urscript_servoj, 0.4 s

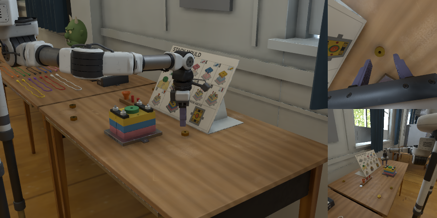R joints 60 91 -97 89 -90 83 -131, 780 -157 64, 1 0 -100, -35 -94 0, 51. Torso joints 654. Base. Camera 384 -1382 564, 24 91 -33, 96 -26 -2
servoj([1.0530, 1.5797, -1.6971, 1.5525, -1.5661, 1.4422, -2.2805])
rq_move(137)
set_torso([0.654])
set_base([0.000, 0.000, 0.0000])

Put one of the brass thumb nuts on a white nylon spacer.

servoj([1.0381, 1.5586, -1.7170, 1.5339, -1.5858, 1.4210, -2.2805])
set_base([0.000, 0.000, -0.0001])
